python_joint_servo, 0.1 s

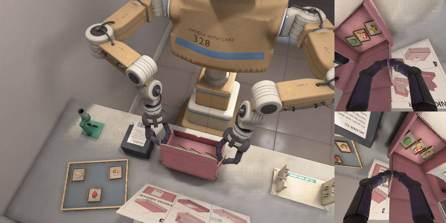R joints 100 21 -93 95 -72 -11 46, 498 -115 178, 39 19 -90, -45 89 -1, 0, tips 0 -5 145, 0 8 146. L joints 100 23 -93 96 -72 -11 46, 497 126 177, 39 -19 -90, 44 90 0, 0, tips 0 5 145, 0 -8 145. Torso joints 557. Base. Camera 801 101 1060, -43 -23 -87, -32 94 -9
right.servo_j([1.742, 0.375, -1.619, 1.658, -1.258, -0.188, 0.801])
right.gripper.move(0.000)
right.move_thumb(0.000, -0.005, 0.145)
right.move_index(0.000, 0.008, 0.146)
left.servo_j([1.745, 0.408, -1.625, 1.682, -1.253, -0.186, 0.802])
left.gripper.move(0.000)
left.move_thumb(0.000, 0.005, 0.145)
left.move_index(0.000, -0.008, 0.145)
torso.move(0.557)
base.move(0.000, 0.000, 0.000)

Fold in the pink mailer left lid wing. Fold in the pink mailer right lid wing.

right.servo_j([1.788, 0.296, -1.704, 1.757, -1.265, -0.288, 1.139])
right.gripper.move(0.001)
right.move_thumb(0.000, 0.015, 0.134)
right.move_index(0.000, -0.020, 0.129)
left.servo_j([1.788, 0.335, -1.705, 1.782, -1.255, -0.285, 1.137])
left.move_thumb(0.000, -0.015, 0.133)
left.move_index(0.000, 0.020, 0.128)
